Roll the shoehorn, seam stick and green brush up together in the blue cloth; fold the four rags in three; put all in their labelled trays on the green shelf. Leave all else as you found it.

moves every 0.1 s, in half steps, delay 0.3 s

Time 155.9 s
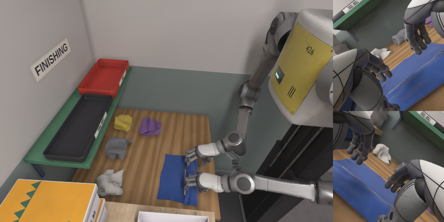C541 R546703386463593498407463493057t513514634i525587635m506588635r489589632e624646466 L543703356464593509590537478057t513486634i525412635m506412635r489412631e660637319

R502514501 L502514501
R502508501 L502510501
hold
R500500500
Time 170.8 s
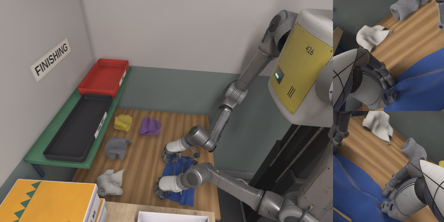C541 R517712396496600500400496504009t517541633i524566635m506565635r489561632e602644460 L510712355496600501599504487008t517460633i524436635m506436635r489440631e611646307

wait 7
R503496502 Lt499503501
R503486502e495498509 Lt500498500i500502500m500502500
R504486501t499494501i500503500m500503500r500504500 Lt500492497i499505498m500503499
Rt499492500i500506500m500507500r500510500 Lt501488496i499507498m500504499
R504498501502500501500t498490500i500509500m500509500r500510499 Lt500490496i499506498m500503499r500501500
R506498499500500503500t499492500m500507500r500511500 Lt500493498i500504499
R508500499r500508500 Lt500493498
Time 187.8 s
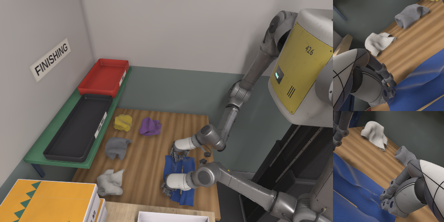C541 R524706396484599500401484504000t517543634i525553635m506553635r489555631e610645463 L515705354488599502598512487000t518454633i525440635m507443635r489447631e621646306

R493474502t497480500i501521499m500519500r500518500 L520480498501500506500t501488495
R490476503501498498500t498488500i499513499m500513500r500512499 L521484499501500506500t501488495
R486480504501496496500t499496500i499505499 L520486500t501488495
R485484506501494493500 L520488500501500506500t501488495
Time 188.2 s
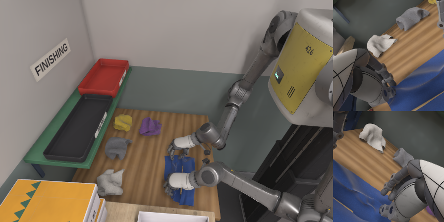C541 R523702396484599500401484504026t515528634i527572637m506569635r489570632e610645464 L518702354485599502598515487000t518454633i525440635m507443635r489447631e624645305

R484484508500492490500t500501500i499500499 L521488499501500506500t501488495
R484484508500492490500i499499500 L521490499501500506500t501488495
R483484509499494492500e468490518 L522492497501500506500t501488495e527494498
R481488511501494493500t500501500 L521492499502500507500t501488495e528494499
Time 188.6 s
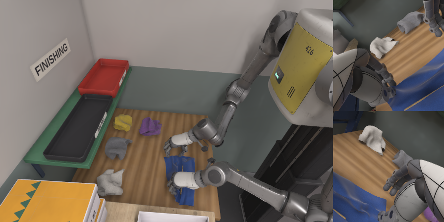C541 R520699397487599500401487502043t514521634i526580636m506579635r489579631e607644465 L521700353482598502597518487000t518454633i525440635m507443635r489447631e630644305

R480490512501492493500 L524492499501500508500t501488495e530494501
R487494507499494494500 L517494501t501488495e520496503
R496496505500498497500 Lt501488495
Lt501488495
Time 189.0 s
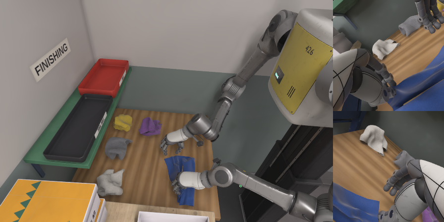C541 R516696399494600500400494496041t514522634i525579636m506579635r489579631e601642468 L526698353477597503596523487000t518454633i525440635m507443635r489447631e636643305

Lt501488495
Lt501488495
Lt501488495
Lt501488495
Lt501488495
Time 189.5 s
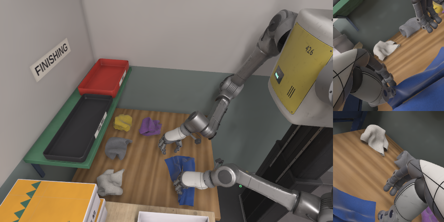C541 R515695400496600500400496494041t514522634i525579636m506579635r489579631e598641470 L527697353476597503596525487000t518454633i525440635m507443635r489447631e639643305

Lt501488495
Lt501488495
Lt501488495
Lt501488495
Lt501488495
Lt501488495
Lt501488495
Lt501488495
Lt501488495
Lt501488495
Lt501488495
Lt501488495
Lt501488495
Lt501488495
Lt501488495
Lt501488495
Lt501488495
Lt501488495
Lt501488495
Lt501488495
Lt501488495
Lt501488495
Lt501488495
Lt501488495
Lt501488495
Lt501488495
Lt501488495
Lt501488495
Lt501488495
Lt501488495
Lt501488495
Lt501488495
Lt501488495
Lt501488495
Lt501488495
Lt501488495
Lt501488495
Lt501488495
Lt501488495
Lt501488495
Lt501488495
Lt501488495
Lt501488495
Lt501488495
Lt501488495
Lt501488495
Lt501488495
Lt501488495
Lt501488495
Lt501488495
Lt501488495
Lt501488495
Lt501488495
Lt501488495
Lt501488495
Lt501488495
Lt501488495
Lt501488495
Lt501488495
Lt501488495
Lt501488495
Lt501488495
Lt501488495
Lt501488495
Lt501488495
Lt501488495
Lt501488495
Lt501488495
Lt501488495
Lt501488495
Lt501488495
Lt501488495
Lt501488495
Lt501488495
Lt501488495
Lt501488495
Lt501488495
Lt501488495
Lt501488495
Lt501488495
Lt501488495
Lt501488495
Lt501488495
Lt501488495
Lt501488495
Lt501488495
Lt501488495
Lt501488495
Lt501488495
Lt501488495
Lt501488495
Lt501488495
Lt501488495
Lt501488495
R503504500500498500500 Lt501488495
R508518496500492500500 Lt501488495
R512530494500486500500 Lt501488495
R513532493500482500500 Lt501488495
R512530494500482500500 Lt501488495
R511528493500484500500 Lt501488495
R509526495499484502500 Lt501488495
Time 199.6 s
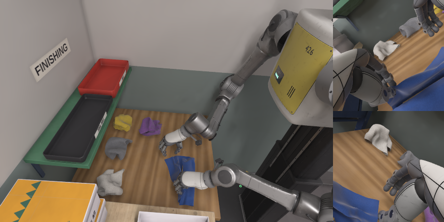C541 R515698399496600500401496490041t514522634i525579636m506579635r489579631e598641470 L527697353476597503596525487000t518454633i525440635m507443635r489447631e639643305

R507524498499482502500 Lt501488495
R506522499498486499500 Lt501488495
R503520500498492499500 Lt501488495
R503518500 Lt501488495
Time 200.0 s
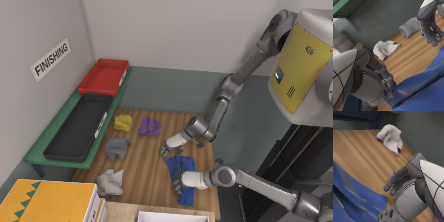C541 R518705398496600500403496477041t514522634i525579636m506579635r489579631e598641472 L527697353476597503596525487000t518454633i525440635m507443635r489447631e639643305

R503516500 Lt501488495
R503514500 Lt501488495
R502512501 Lt501488495
R502508501 Lt501488495
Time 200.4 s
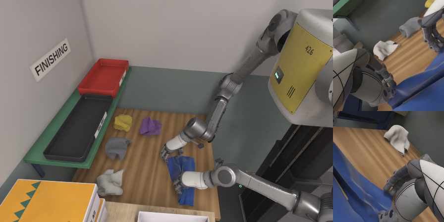C541 R518709398496600499405496470041t514522634i525579636m506579635r489579631e597640473 L527697353476597503596525487000t518454633i525440635m507443635r489447631e639643305

R502510501 Lt501488495
Rt500501501e497500500 Lt501488495
Lt501488495
Lt501488495
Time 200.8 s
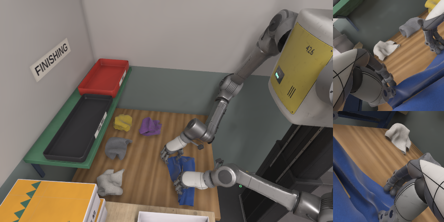C541 R518712398497600499405496470040t514522634i525579636m506579635r489579631e598640472 L527697353476597503596525487000t518454633i525440635m507443635r489447631e639643305

Lt501488495
Lt501488495
Lt501488495
Lt501488495
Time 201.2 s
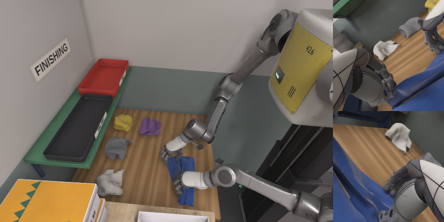C541 R518712397497600499405497470041t514522634i525579636m506579635r489579631e596640473 L527697353476597503596525487000t518454633i525440635m507443635r489447631e639643305

Lt501488495
Lt501488495
Lt501488495
Lt501488495
Lt501488495
Rt500502500 Lt501488495
Lt501488495
Lt501488495
Lt501488495
Lt501488495
Lt501488495
Ri500497499m500499500r500499500 Lt501488495
R506510502r500496500 Lt501488495
R508510503t501509499i499495499m500498500r500494500 Lt501488495
R510510503t501515497i499493499m500497499 Lt501488495
R510508503t501517497i499492499m500496499r500497500 Lt501488495
R510508503t501514497i500493499m500496499r500497500 Lt501488495
R509506505t500508498i500494499m500495500r500496500 Lt501488495
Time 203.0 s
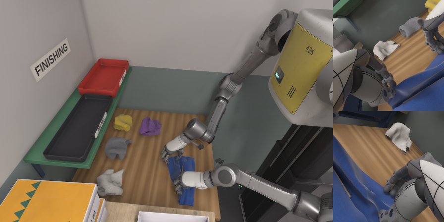C541 R519712398497600499405497470036t514524634i525576635m506578635r489575631e597640473 L527697353476597503596525487000t518454633i525440635m507443635r489447631e639643305

R512504504t499505499i500495499m500495500r500496500 Lt501488495
R510504503t499504499i500496499r500497500 Lt501488495
R509504502t499504500i500496500m500497500r500497500 Lt501488495
R508504503t499503499m500497500r500497500 Lt501488495
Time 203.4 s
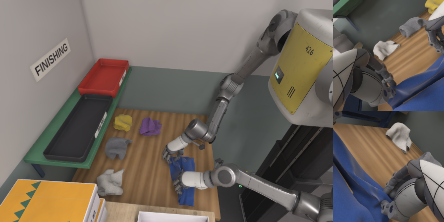C541 R520712398496600499405496470012t517541631i524567634m506572634r489571631e599640473 L527697353476597503596525487000t518454633i525440635m507443635r489447631e639643305

R508504503t499503499i500496499m500497500r500497500 Lt501488495
R508506503t499502500i500497500r500497500 Lt501488495
Rt499499501i500499500m500499501 Lt501488495
Rt498497502i500500501m500500501r500498500 Lt501488495
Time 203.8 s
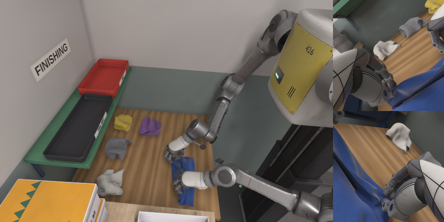C541 R521712398496600498405496470005t518545630i524563633m506568633r489567631e600641474 L527697353476597503596525487000t518454633i525440635m507443635r489447631e639643305

R506506502t498496502i500501501r500498500 Lt501488495
Rt498495502 Lt501488495
Rt498494502m500500501r500498500 Lt501488495
Ri500501501 Lt501488495
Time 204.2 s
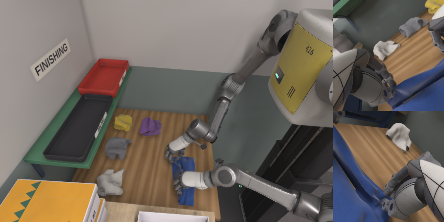C541 R522712399496600498405495470003t518544631i524562634m506566634r489563631e601641474 L527697353476597503596525487000t518454633i525440635m507443635r489447631e639643305

Rt498494502 Lt501488495
Lt501488495
Rr500499500 Lt501488495
Rt499494502i501502501 Lt501488495
Lt501488495
Lt501488495
Lt501488495
Lt501488495
Lt501488495
Lt501488495
Lt501488495
Lt501488495
Lt501488495
Lt501488495
Lt501488495
Lt501488495
Lt501488495
Lt501488495
Lt501488495
Lt501488495
Lt501488495
Lt501488495
Lt501488495
Lt501488495
Lt501488495
Lt501488495
Lt501488495
Lt501488495
Lt501488495
Lt501488495
Lt501488495
Rt499497501i500501500m500499500 Lt501488495
R506508502t499502499i500497499m500498499 Lt501488495
R508508503t500508497i499494498m500496499 Lt501488495
Rt500510497i499493498m500496499 Lt501488495
Rt500508497 Lt501488495
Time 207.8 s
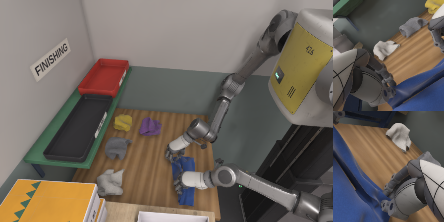C541 R522712399496600498405496470005t517542632i524562635m506565635r489560631e601641474 L527697353476597503596525487000t518454633i525440635m507443635r489447631e639643305

Rt500508497r500499500 Lt501488495
Rt500509497i499494498m500499500 Lt501488495
Rt500508497r500499500 Lt501488495
Rt500509497i499493498m500499500r500499500 Lt501488495
